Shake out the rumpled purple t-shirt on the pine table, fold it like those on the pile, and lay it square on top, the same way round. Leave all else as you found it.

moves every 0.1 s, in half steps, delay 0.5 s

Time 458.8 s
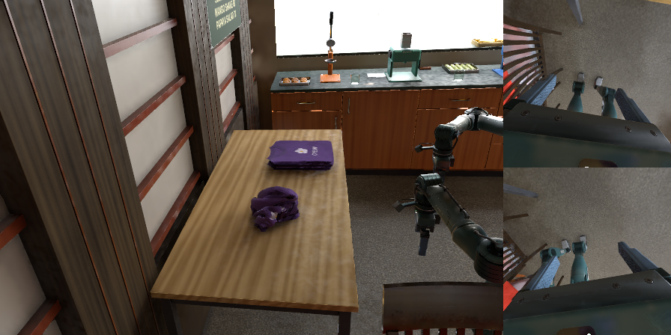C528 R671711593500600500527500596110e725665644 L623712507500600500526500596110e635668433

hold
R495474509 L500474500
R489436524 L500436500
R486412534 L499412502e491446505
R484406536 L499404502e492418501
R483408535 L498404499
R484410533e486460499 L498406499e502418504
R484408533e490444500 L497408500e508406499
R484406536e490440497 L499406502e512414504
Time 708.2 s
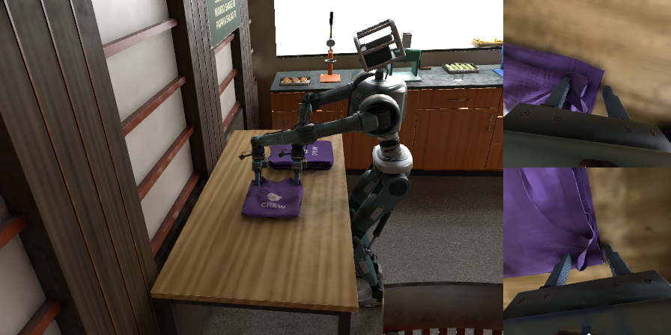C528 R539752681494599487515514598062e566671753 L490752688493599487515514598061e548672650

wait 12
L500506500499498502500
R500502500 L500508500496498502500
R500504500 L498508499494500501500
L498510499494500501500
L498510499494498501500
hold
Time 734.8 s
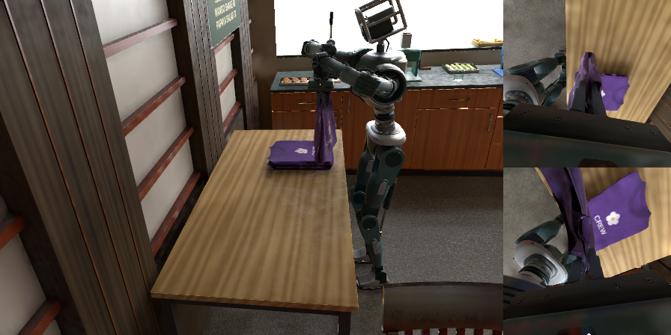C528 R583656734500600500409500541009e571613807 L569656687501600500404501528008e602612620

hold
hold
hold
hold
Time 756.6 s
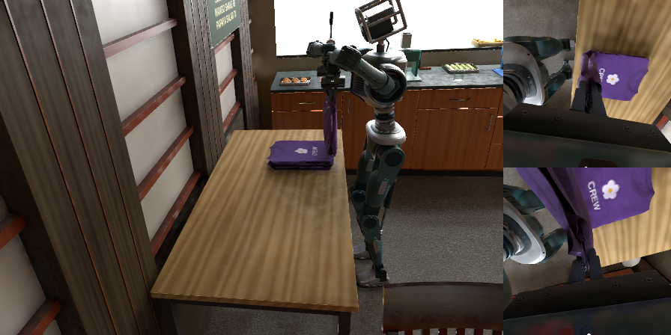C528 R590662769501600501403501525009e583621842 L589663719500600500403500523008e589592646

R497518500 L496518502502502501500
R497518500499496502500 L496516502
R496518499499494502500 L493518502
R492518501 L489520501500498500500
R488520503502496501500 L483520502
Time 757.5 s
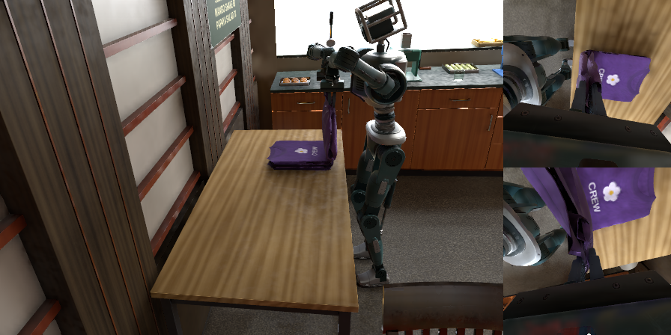C528 R589668769499600500402499520009e582625843 L587668720500600500403500524008e587594647

R482514504500500503500 L479514504
R483514505500500503500 L478514503502496501500
R485514503500500503500 L478514503
R482514504499500504500 L476514504500498500500
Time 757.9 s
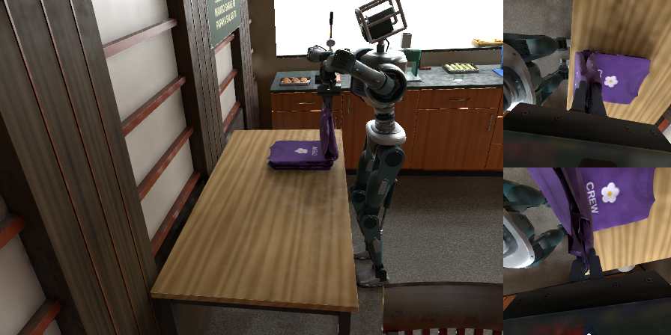C528 R587673770498600500402498518009e582628843 L583673720500600500403500523008e585596648

R476516504 L475518506500498500500
R475520506500502503500 L472520506500496500500
R473522505502502504500 L469522504
R472522503501502506500 L469522504
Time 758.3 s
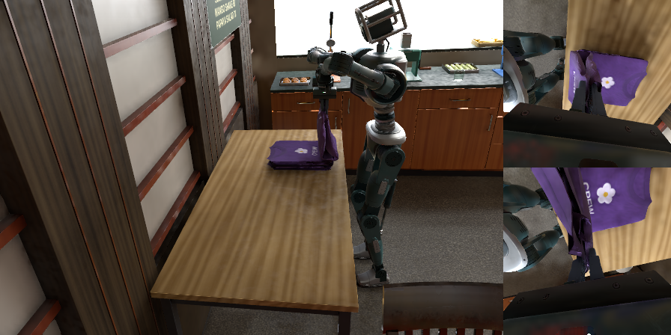C528 R583677771496600500402496518009e583631845 L578677721500600500402500520008e582598649

R473522505499502504500 L468522505499498502500e489506514
R472522506500504503500 L468522505499496502500
R472520506500504503500 L469520507
R473522505500502503500 L471522505
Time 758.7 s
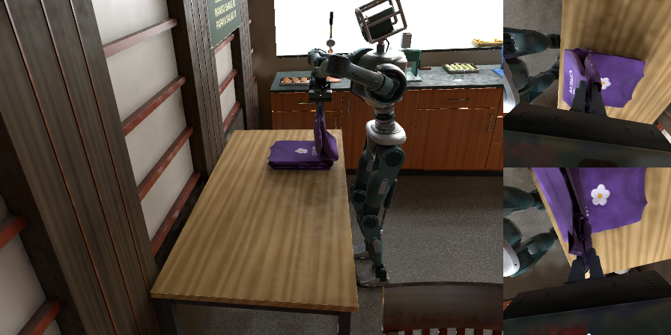C528 R578681772494600500402494519009e584633846 L573681722500600500402500518008e580601651

R472524506501502506500e502494501 L469526504500498500500
R472526506501502506500e502466504 L469526504
R471526505499502504500e500448497 L471526505
R473524505500502503500e498446493 L471524505502500501500
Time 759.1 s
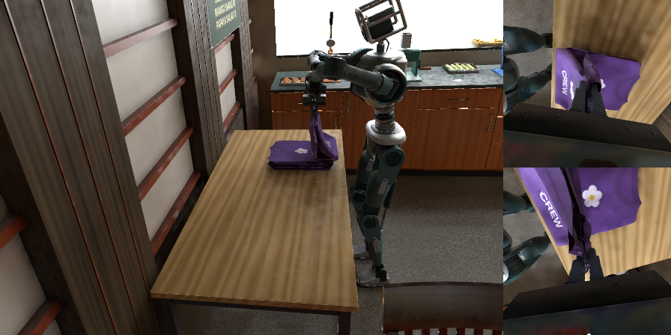C528 R572686773491600501403491521009e584636846 L566686723500600500401500517008e577604654

R483514505500502503500e499464494 L482516504
Re502488501 L494506501
hold
hold
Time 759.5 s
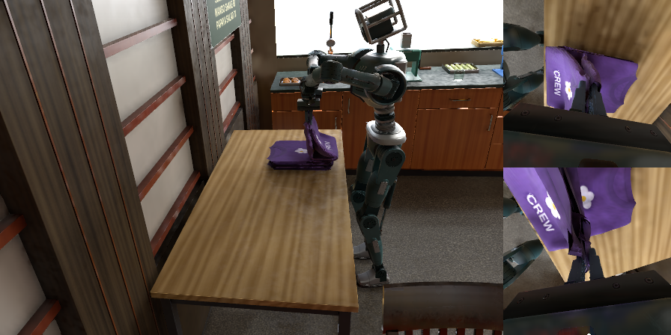C528 R566691774488599502403488523009e585634847 L559691724500600499401500516008e574608656

hold
R489512501502502501500e497488495 L486512502
R475524506500504503500e494476485 L472522503
R469528507e494476485 L468528505
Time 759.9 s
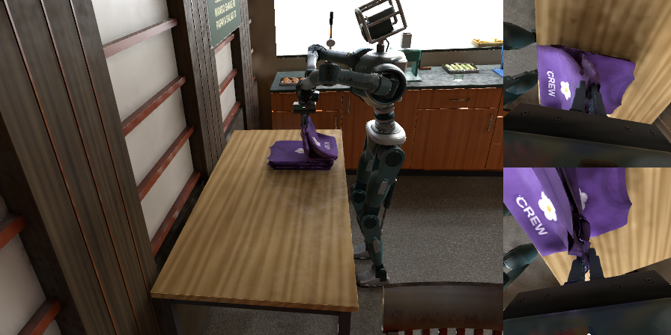C528 R562695775486599502404486525009e584626846 L555695725500600500401500516008e573610658

R471528505499502504500e494484488 L469528507
R472528506501504506500e493494489 L471528505
R472530506e491500488 L472530503
R471532505500502503500e492506491 L471532505
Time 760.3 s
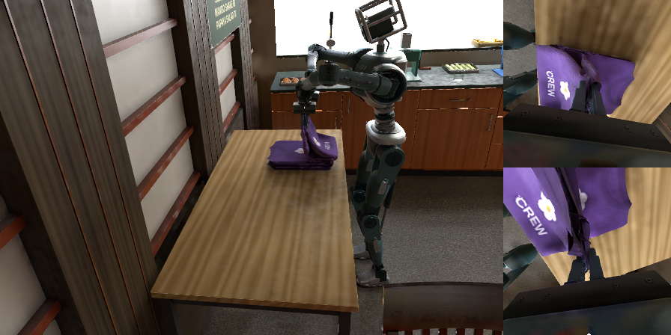C528 R561696775486599502404486525009e584625845 L554696725500600500401500516008e572611659

R471532505499504504500e494510495 L471532505
R472530506499504504500e491510488 L472530503
R472530506501502506500e491508488 L472530503
R471530505501502506500 L471532505
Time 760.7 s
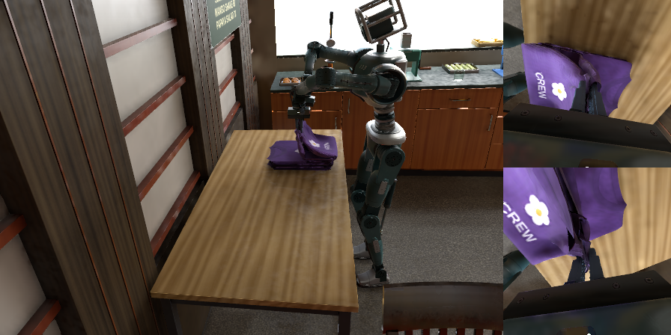C528 R554702777484599502405484528009e583622842 L547702726500600500401500516008e570616662

R471530505499504504500 L471532505
R477528507 L476528504
R482524504500502503500 L482524504
R485522503500502503500 L485520503
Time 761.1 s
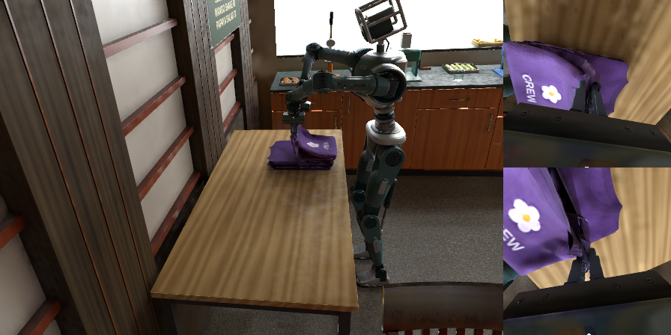C528 R548709778482598502406482530009e581624840 L540709727500600500401500516008e568621665

R485522503500502503500 L483522502
R482522504499504504500 L483522502
R482522504 L485522503
R485522503500502503500 L483522502
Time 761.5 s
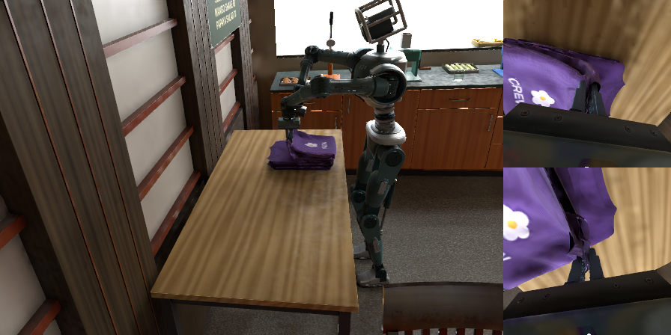C528 R542716779479598503408479532009e579627838 L534716728500600500401500516008e566627669

R485522503500502503500 L483524502
R485520503 L486520502e498510516
R489518504499502502500 L490518503
R492518501 L490516503
